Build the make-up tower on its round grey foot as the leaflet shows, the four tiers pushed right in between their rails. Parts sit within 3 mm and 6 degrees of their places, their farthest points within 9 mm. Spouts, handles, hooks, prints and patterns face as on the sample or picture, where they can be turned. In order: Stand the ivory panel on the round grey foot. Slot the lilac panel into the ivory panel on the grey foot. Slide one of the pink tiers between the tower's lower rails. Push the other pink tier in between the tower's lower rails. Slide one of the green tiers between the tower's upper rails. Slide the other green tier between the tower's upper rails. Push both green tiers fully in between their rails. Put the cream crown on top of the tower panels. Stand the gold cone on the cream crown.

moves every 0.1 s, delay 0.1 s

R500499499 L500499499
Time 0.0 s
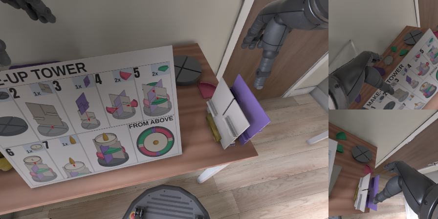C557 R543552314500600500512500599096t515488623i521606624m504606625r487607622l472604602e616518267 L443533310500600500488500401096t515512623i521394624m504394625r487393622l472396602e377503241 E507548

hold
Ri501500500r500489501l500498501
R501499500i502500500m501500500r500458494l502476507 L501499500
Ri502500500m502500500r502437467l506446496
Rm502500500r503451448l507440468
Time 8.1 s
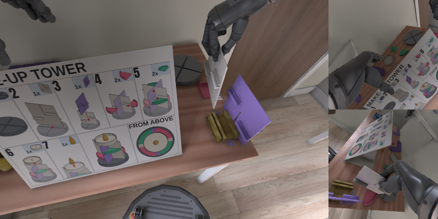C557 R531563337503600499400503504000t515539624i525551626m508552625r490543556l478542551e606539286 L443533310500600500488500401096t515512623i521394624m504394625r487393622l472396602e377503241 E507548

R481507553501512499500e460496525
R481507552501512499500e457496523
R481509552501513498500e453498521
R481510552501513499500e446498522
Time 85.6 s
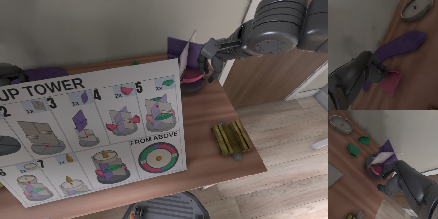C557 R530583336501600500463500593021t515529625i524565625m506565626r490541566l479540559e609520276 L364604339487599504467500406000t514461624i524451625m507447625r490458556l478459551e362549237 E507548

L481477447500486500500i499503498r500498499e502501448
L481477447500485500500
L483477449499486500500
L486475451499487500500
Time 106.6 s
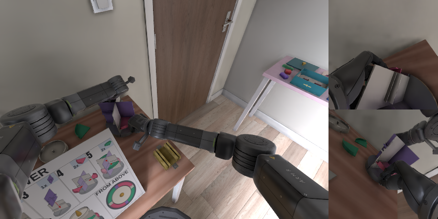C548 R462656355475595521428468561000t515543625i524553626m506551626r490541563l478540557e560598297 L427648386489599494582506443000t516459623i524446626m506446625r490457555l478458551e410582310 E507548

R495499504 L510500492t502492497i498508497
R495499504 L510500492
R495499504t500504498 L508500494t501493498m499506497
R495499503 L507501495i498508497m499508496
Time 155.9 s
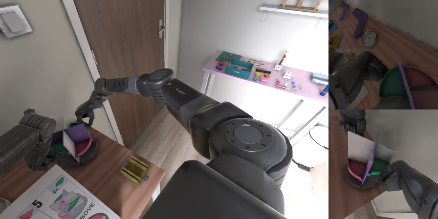C545 R407644366493598479402489482000t515542624i523551625m506551625r490541561l479540555e499574350 L386645323510595528574474562000t514458625i523451625m506449625r490459563l479460557e410569250 E448545

R498499491 L504499505e511506507
hold
Lt502499499i500499500l500501500
Lm500502499
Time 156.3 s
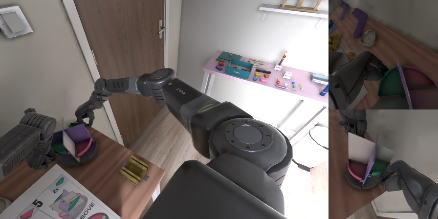C545 R407644365492597479402489483000t514541624i523549624m506551625r490541561l479540555e499574351 L386645324510595529574474562000t513456624i523451625m506448626r490459563l479460557e411571251 E448545

hold
Lm499502499
hold
Lt503499499r500500499l500499499
hold
Lr500500498
R498500493 Ll500500499
R498500495t500504499 L505500501
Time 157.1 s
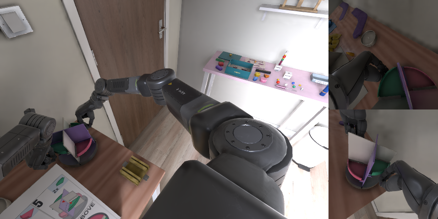C545 R407644365492597479402489483000t514541624i523549624m506551625r490541561l479540555e499575351 L386645324510595529573473562000t512456623i523451625m506447626r490459562l478460556e411571250 E448545

R499500497i501502501 L504500499
R500500498 L502500497l501500499e501505499
R500499499 L502499496t502499499r500499499e500506498
L502499496
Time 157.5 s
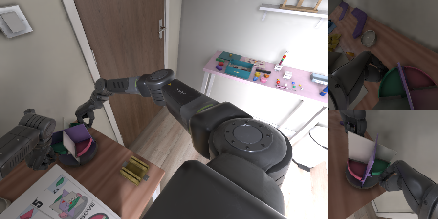C545 R407645365493597479402489482000t514542624i524551625m506551625r490541561l479540555e499575350 L386645323510595529574473562000t513458623i523452625m505448625r490459561l479460555e410572249 E448545

R501498499 Li501499500
hold
Ri499499500
Ri499499499
R501499501i499498499m500498500 L500499496m500502499
R502499505 L498499492
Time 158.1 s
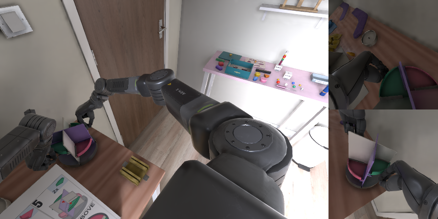C545 R407645366493598479402489482000t514542624i523551625m506551625r490541561l479540555e499575350 L386645323510595528574474562000t513459623i524453625m505449625r490459561l479460555e409572249 E448545

R505496512 L495496485e487504487
R507490520 L492491478e479503478
R512483522501503499500 L494482473499501501500
R518475517503509498500t500504499e526477516 L501470472498503501500
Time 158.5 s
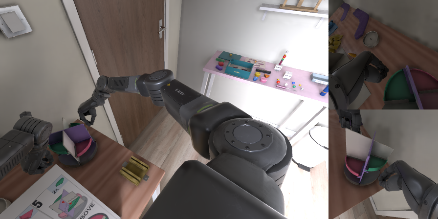C546 R409644371493598479402489482000t514542624i523551625m507551625r490541561l479540555e498575349 L385644318510595528574474562000t514459623i523453625m505449625r490459561l479460555e404573243 E448545

R526470511504515497500e543465523 L508458473496505502500m501502500e477475479
R530468507505518497500e546459520 L515452474495506502500e481470482
R531468504505519496500m500497499e541457514 L517450475494507503500e486469486
R529468503505520496500e534454508 L517450475494507503500t501497499m500502499e489472487
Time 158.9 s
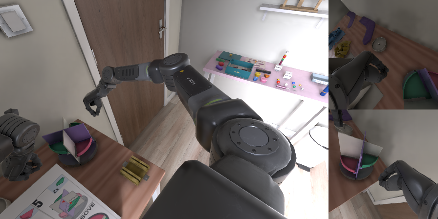C545 R419632377493599486400494502000t514542624i523551625m507551626r490541561l479540555e516558358 L388627307508597523579479558000t514459623i523453625m507449625r490459561l479460555e393562232 E448545

R529469503504520496500e531456502 L516450475494508503500e491470488
R529469503504520496500e529463501 L516450475494508502500e493459491
R529470503504520496500e529474499 L517450475494507502500i501497500e497446490
R527470504504519496500e529485499 L517449475494507503500e503438490
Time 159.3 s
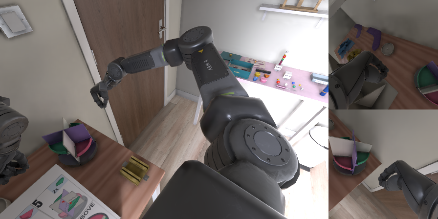C545 R431620380496600494404498528000t515542624i523551625m507551626r490541561l479540555e528543359 L394608297506599515585487551000t514460623i523453625m507450625r490459561l479460555e390546228 E448545

R524473504504517496500e525494499 L518449474494507503500e509434490
R518479503503513497500 L517449474493507503500e514433488
R510487501502508498500 L516450475493507502500e520434487
R504494500501504499500 L515453476494507502500e525437485
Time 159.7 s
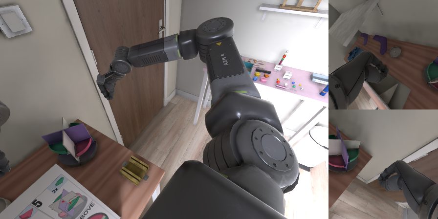C545 R439611382499600499411500546000t515542624i523551625m507551626r490541561l478540555e535541359 L399590288503600508590494544000t514460623i524453625m507450625r490459561l479460555e392527224 E448545

L514459479495506502500e525447485
L510470484497504501500e519464489
L506482491498503501500e512480494
Rm499498498 L502491496499501500500e507491498
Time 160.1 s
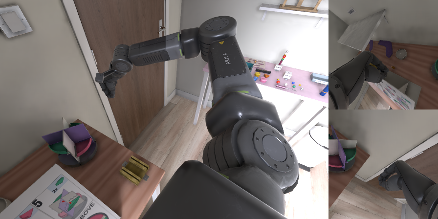C545 R439610382500600500413500549000t515542624i523551625m507551626r490541561l479540555e536540359 L405574280500600501593499537000t514460623i524453625m507450625r490459561l479460555e402505218 E448545

Rm499498499 L501497498
hold
hold
hold
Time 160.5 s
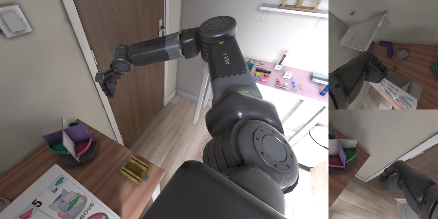C545 R440610382500600500413500549000t514542624i523551625m506551626r490541561l479540555e536540359 L405573280500600500593500536000t514460623i524453625m507450625r490459561l479460555e403504217 E448545

B500500505
B500500514
B500500526
R499499498 B500500537
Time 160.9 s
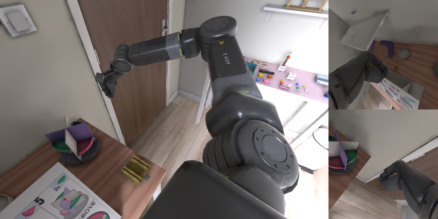C545 R439610382500600500413500549000t514542624i523551625m506551626r490541561l479540555e537540358 L405573280500600500593500536000t514460623i524453625m507450625r490459561l479460555e402504218 E448545

B500500547
B500500556
B500500563
B500500569
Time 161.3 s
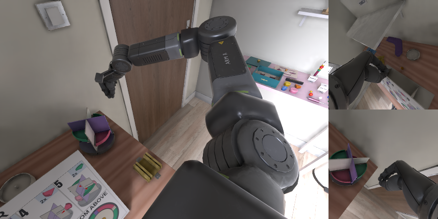C545 R439610382500600500413500549000t514542624i523551625m506551626r490541561l479540555e539540358 L405573280500600500593500536000t514460623i524453625m507450625r490459561l479460555e402504220 E448545

B500500573
B500500578
B500500578
B500500578
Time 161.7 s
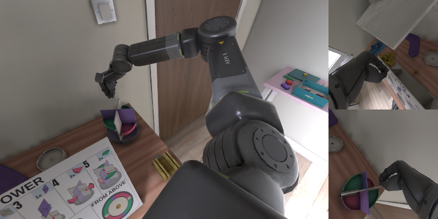C545 R439610382500600500413500549000t514542624i523551625m506551626r490541561l479540555e536540359 L405573280500600500593499536000t514460623i524453625m507450625r490459561l479460555e403504217 E448545

B500500576
B500500573
B500500566
B500500560
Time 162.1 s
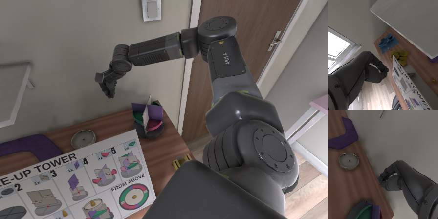C545 R439610382500600500413500549000t514542624i523551625m506551626r490541561l479540555e536540359 L405573280501600500593499536000t514460623i524453625m507450625r490459561l479460555e403504217 E448545

B500500552
B500500543
B500500532
B500500522
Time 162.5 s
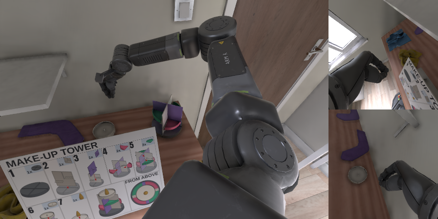C545 R440610382500600500413500549000t514542624i523551625m506551626r490541561l479540555e538540358 L405573280500600500593499536000t514460623i524453625m507450625r490459561l479460555e403504219 E448545

B500500510
hold
hold
hold
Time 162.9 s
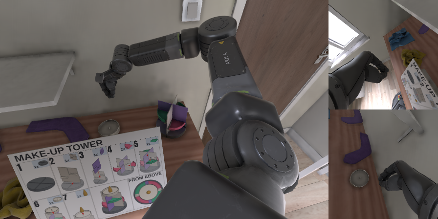C545 R440610382500600500413500549000t514542624i523551625m506551626r490541561l479540555e536540359 L405573280500600500593500536000t514460623i524453625m507450625r490459561l479460555e403504217 E448545

hold
R497505497500502500500
R494514496500504500500
R489528494500508500500
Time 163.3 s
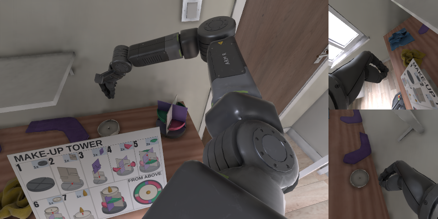C545 R438613382500600500414500551000t514542624i523551625m506551626r490541561l479540555e534541359 L405573280500600500593500536000t514460623i524453625m507450625r490459561l479460555e403504217 E448545

R485540493500511500500
R482548492501513500500
R481552491501514500500e463524499
R480552490501515500500e462527497
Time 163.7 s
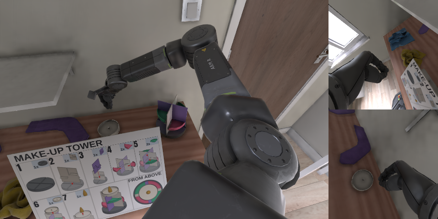C545 R432631379500600500424500565000t514542624i523551625m506551626r490541561l479540555e522548359 L405572280500600500593500536000t514460623i524453625m507450625r490459561l479460555e403504217 E448545

R481552490500515500500e459529494
R483548492500513501500
R486544493501510501500
R492533495501507500500
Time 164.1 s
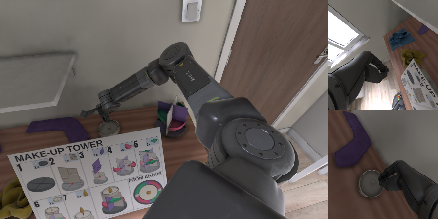C545 R425651376500600500436500577000t514542624i523551625m506551626r490541561l479540555e508561357 L406573280500600500593500536000t514460623i524453625m507450625r490459561l479460555e403504218 E448545

R496519497
R499507499
hold
hold
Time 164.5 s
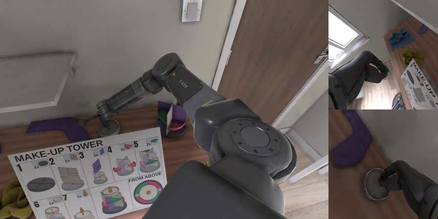C545 R424657376500600500439500579000t514542624i523551625m506551626r490541561l479540555e505565355 L406573280500600500593500536000t514460623i524453625m507450625r490459561l479460555e403504218 E448545

hold
hold
Li500498500
R500498499
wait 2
Rt500502500i501502501
Rt499484503i504523503m501508501r499499505l501500501
R500499499t498458501i504550498m501540501r498505529l502498516
Rt499439492i499566485m499568492r495539551l499514542
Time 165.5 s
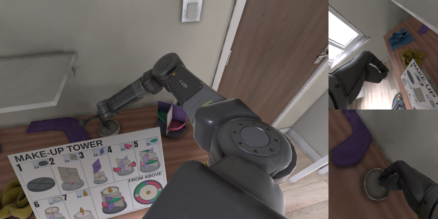C545 R424657376500600500439500579001t514539625i525558627m506552626r490540562l479540555e505565355 L406573280500600500593500536000t514460623i523453625m507450625r490459561l479460555e403504218 E448545

Rt501445484i496551481m497564482r498577541l493556544
R500498499t500463482i495529483m497537483r499577514l489582513
Rt500482487i496512491l491565488
Rt501492493m499506495r501516493l497532480
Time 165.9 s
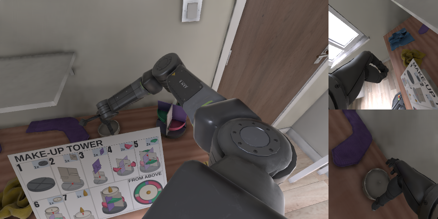C545 R424657376500600500438500579096t514469611i523627609m504626611r487617612l471606600e505565355 L406573280500600500593500536000t514460623i523453625m507450625r490459561l479460555e403504218 E448545

Rt501496496r500510494 Li501497500
R500503498t501504504i500495504m500496504r500499503l503496504
R501510498500500501500t500504504m500495504r500498503l502495505
R501516498t500504504i500495504m500495504r500495504l502495505
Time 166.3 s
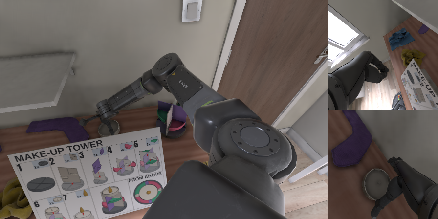C545 R424657376500600500439500579096t515465608i521629608m504629609r488628607l470622587e505565355 L406573280500600500593500536000t514460623i523453625m507450625r490459561l479460555e403504218 E448545

R501517498t500504503i500496504m500495504r500494504l501495505e495510497
R500513498i500496504r500495504l500495504e494507497
R500507498t500503502i500495504m500495504r500495504l500495504
R500502499t500503502i500494504m500495504r500495503l500495503
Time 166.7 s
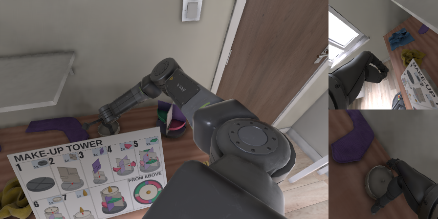C545 R424663375500600500438500579096t515471613i521622614m504621616r488620614l472612597e503568354 L406572280500600500593500536000t514460623i523453625m507450625r490459561l479460555e403503217 E448545

Rt500503502i500494504m500495504r500494504l500495504
Rt500504502i500495503m500495503r500495503l500495504
Rt500504502i500495503m500494503r500495503l500496503
Rt500505503i500495503m500495503r500495503l500495503
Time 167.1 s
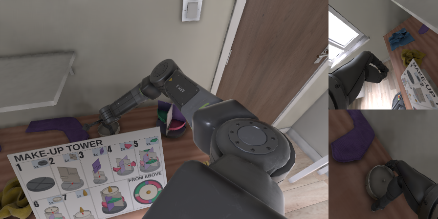C545 R424664376500600500438500579096t515476616i521615619m504615620r488613618l472606601e503569354 L406572280500600500593500536000t514460623i523453625m507450625r490459561l479460555e403503218 E448545

Rt500504503m500495503r500495503
Rt500504503i500496503m500496503r500495502
Rt500503502i500501500m500495502r500495501
Rt500506503i500501499m500495501r500495500
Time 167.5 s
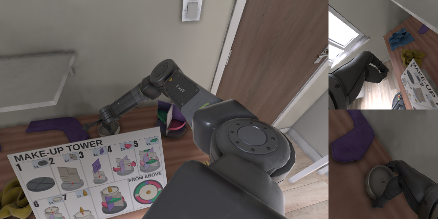C545 R424664376500600500438500579096t515481620i521611622m504609624r488607621l472602604e503569354 L406572280500600500593500536000t514460623i523453625m507450625r490459561l479460555e403503218 E448545

Rt501502501m500495501r500495500
Rm500496500r500495500
Rt500508503i500491504m500498501r500497500l500498501
Rt499513504i500489505m500497501
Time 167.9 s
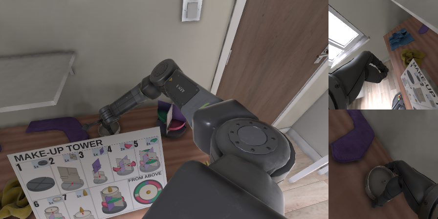C545 R424664376499600500438500579096t516480620i521612621m504605625r488600621l472602604e503569354 L406572280500600500593500536000t514460623i523453625m507450625r490459561l479460555e403503218 E448545

Rt499519505i500488505m500495501r500498501
Rt499519505r500497501
R500499499i500488504m500493500
R500496499t499515504m500492501
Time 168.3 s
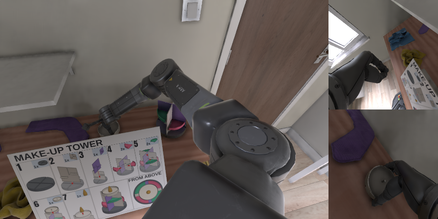C545 R424664376500600500439500579096t515484621i521610622m504606625r488602621l472600605e503569354 L406572280500600500593500536000t514460623i523453625m507450625r490459561l479460555e403504218 E448545

R502491499
R505481499
R511471500
R522464501500501500500e526476510
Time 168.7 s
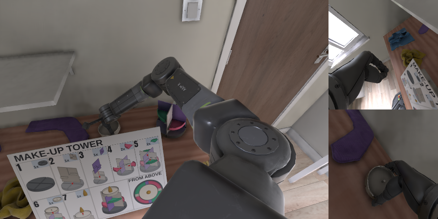C545 R425660375500600500438500579096t515483621i522609623m503606625r487601621l472600605e507565356 L406572280500600500593500536000t514460623i523453625m507450625r490459561l479460555e403503217 E448545

R533461502500502500500e537473511
R540460503500502500500t498516504m501492501e546475510
R543462503499502500500e549478507
R543461502499502500500e550480503
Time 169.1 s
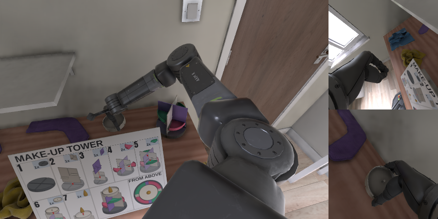C545 R438645377499600500440499580096t515483621i522609623m503606625r487601621l472600605e524555360 L406573280500600500593499536000t514460623i523453625m507450625r490459561l479460555e403504218 E448545

R543460502500502500500i498491503e550480500
R543461503500502500500
R544465503499502499500
R545467503499502499500
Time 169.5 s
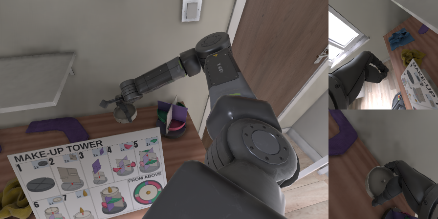C545 R455630379499600500443499582096t515483621i521609623m503606625r487602621l472600605e545549358 L405573280501600500593499536000t514460623i523453625m507450625r490459561l479460555e403503217 E448545

R547470503500502499500
R549475503500502500500t497515503r501495501 Lt500497498
R550478504500502500500
R552483504499502500500
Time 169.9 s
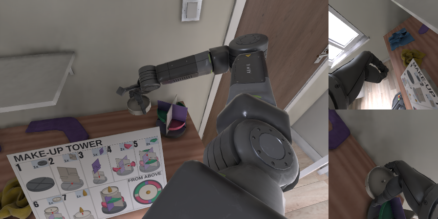C545 R471621380499600500445500583096t515484621i521610623m503606625r487602622l472600605e561550353 L405572280500600500593499536000t514460623i523453625m507450625r490459561l479460555e403504217 E448545

R553487504499502500500i499489504m502490501 Lt501497499
R555490504
R553492504500502500500
R546497503e533518466
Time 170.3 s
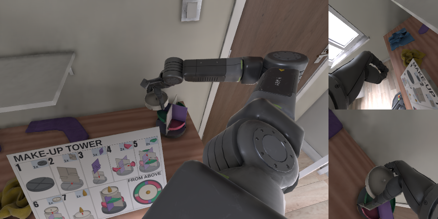C545 R495615383498600499447500585096t515485622i521611622m504607625r488603621l472600605e586558337 L405572280500600500593500536000t514460623i523453625m507450625r490459561l479460555e402504217 E448545

R536502503500502499500e524515473
R521505502t497512502i498488504
R509507501
R502504500
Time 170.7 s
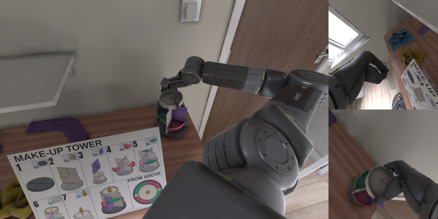C545 R507617384499600499449500586096t515485622i521611622m504607625r488602621l472600605e592563330 L405573280500600500593500536000t514460623i523453625m507450625r490459561l479460555e402504217 E448545

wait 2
Lt500496499
hold
Li501498500
hold
R498499499t496511502i497487504m502490501r502494501
hold
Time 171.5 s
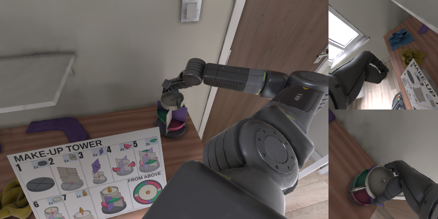C545 R508618384499600499449501586096t515485622i521611622m504607625r488602622l472600605e592563330 L405573280500600500593500536000t513460623i523453624m507450625r490459561l479460555e402504217 E448545

hold
hold
R500500499499500502500
R500501498498500504500
